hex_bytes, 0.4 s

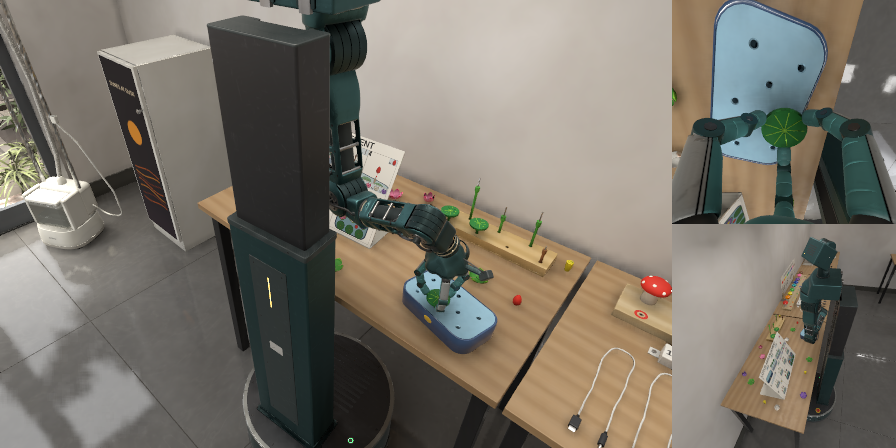R 251 755 715, 0 100 -1, -93 0 -37, 48, tips 0 -32 152, 28 16 152, -28 16 152. Base. Camera 845, 1 61 80, 100 -1 0

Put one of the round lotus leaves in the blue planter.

800801815800800800A608007598328CF86E84673186183A800800800
